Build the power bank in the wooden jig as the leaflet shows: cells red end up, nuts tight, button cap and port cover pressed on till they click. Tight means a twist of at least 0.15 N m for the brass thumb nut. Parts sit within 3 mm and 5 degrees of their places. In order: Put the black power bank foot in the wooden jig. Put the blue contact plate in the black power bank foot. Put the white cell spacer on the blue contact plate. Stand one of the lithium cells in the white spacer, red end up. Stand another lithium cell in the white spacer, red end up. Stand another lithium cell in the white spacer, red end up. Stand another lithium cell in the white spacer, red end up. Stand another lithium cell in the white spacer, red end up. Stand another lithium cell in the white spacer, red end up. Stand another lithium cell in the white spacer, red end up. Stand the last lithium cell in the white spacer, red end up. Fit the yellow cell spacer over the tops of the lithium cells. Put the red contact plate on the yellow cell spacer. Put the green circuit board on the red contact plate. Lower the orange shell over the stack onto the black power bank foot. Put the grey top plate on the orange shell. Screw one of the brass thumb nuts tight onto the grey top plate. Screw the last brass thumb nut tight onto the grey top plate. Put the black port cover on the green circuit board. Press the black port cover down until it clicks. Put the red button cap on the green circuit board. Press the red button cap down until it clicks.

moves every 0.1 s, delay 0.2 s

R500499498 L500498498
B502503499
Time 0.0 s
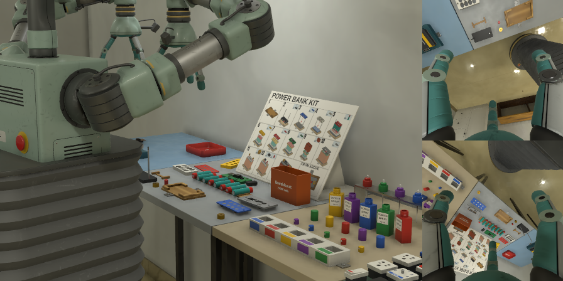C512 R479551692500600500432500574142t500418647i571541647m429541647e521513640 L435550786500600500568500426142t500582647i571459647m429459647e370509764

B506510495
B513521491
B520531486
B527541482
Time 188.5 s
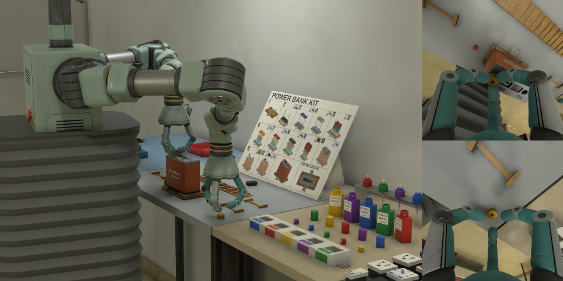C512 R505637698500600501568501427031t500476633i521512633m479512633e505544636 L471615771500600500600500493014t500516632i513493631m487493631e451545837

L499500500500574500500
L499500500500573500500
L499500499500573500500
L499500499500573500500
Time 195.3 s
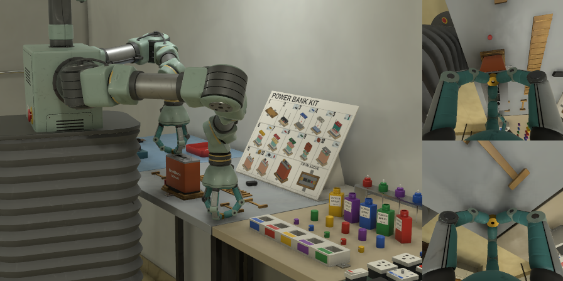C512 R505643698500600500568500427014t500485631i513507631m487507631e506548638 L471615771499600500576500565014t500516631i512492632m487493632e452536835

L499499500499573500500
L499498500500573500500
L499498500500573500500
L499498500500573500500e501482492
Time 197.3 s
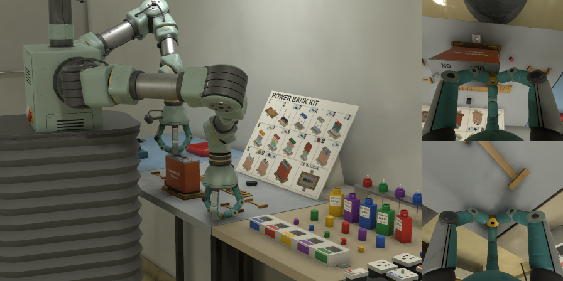C512 R505643698500600500568500427014t500485631i513507631m487507631e506548638 L471615771500600500419500558014t500516632i513493632m487492632e452512823

L499498501500490500500t500504500i503499499m497499499
L499499501500460500500t500504500i503499499m497498499
L499499501500441499500e501506505
L498499500500431499500i502498500m498499500
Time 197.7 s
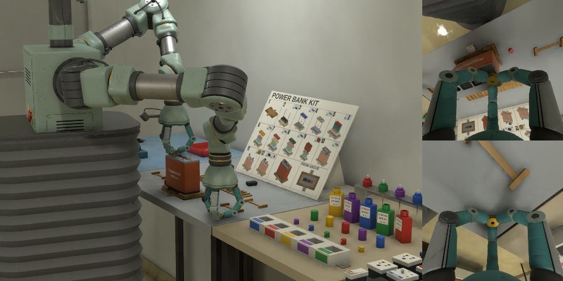C512 R505643698500600500568500427014t500485631i513507631m487507631e506548638 L471614771500600500435500576019t500518632i515491633m485492632e452509821

L498499500500428500500m498499501
L499499500500427500500
L499500500500426500500e500509508
L499499500500427500500
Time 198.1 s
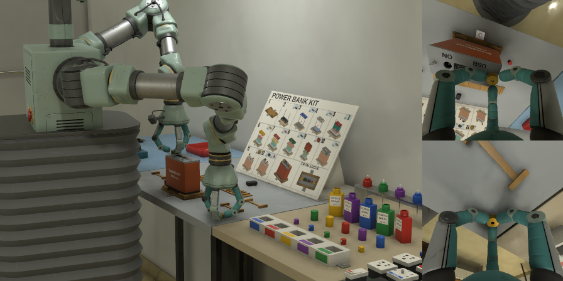C512 R505643698500600500568500427014t500485631i513507631m487507631e506548638 L471614771500600500400500509025t500521632i518490632m483490631e452512823

L498499500500427500500i501500500
L498499500500427500500
L499499500500427499500
L499499501500427499500e500512508
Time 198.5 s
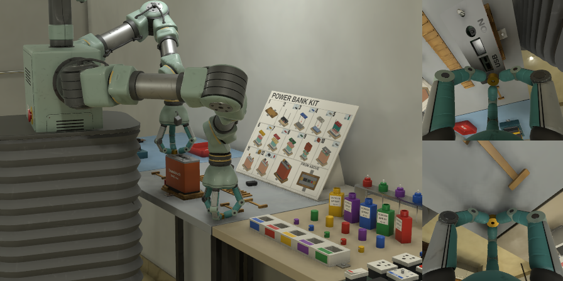C512 R505643698500600500568500427014t500485631i513507631m487507631e505548638 L471615771500600500431500427026t500521632i518489632m482490632e452515825

L499499501500427500500
L499499500500427500500
L498499500500427500500
L498499500500427500500e499513508
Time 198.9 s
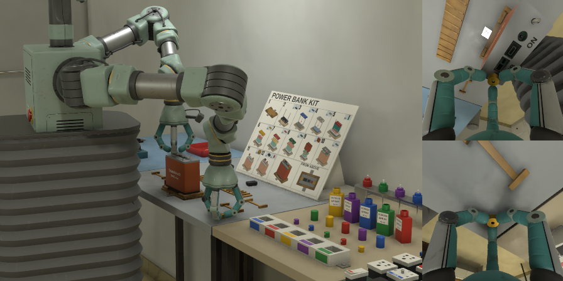C512 R505643698500600500568500427014t500485631i513507631m487507631e506548638 L471614771500600500514500401027t500521632i519489632m482490632e452519828

L498499501500427500500
L499499500500427500500
L499499500500427500500
L499499500500427500500
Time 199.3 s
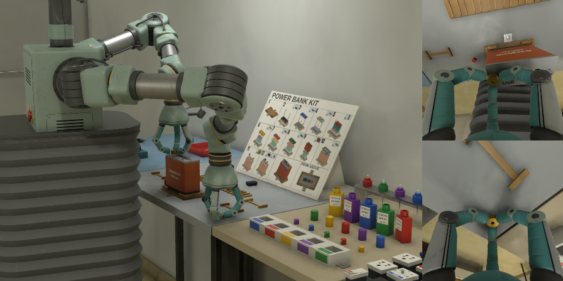C512 R505643698500600500568500427014t500485631i513507631m487507631e506548638 L471615771500600500586500449027t500521632i519489632m482490632e452524831

L498499500500427500500e500516506
Ri491494494 L499499500501427500500
L499499500501427500500
L499499500500427500500
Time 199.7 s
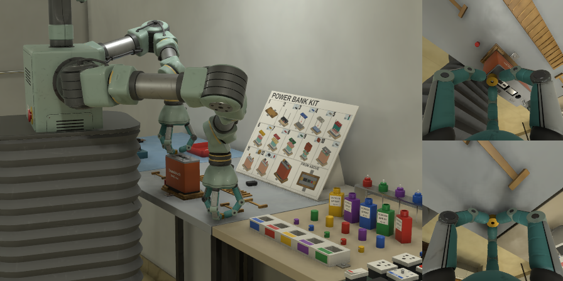C512 R505643698500600500568500427014t500485631i513507631m487507631e506548638 L471615771500600500593500536027t500521632i519489632m482490632e452530834

L499499500500427499500
L498499500500427500500e499519505
L499499500500429500500t500496500i497502500m503502500
L499499500500440500500t500495500i496502500m504502500
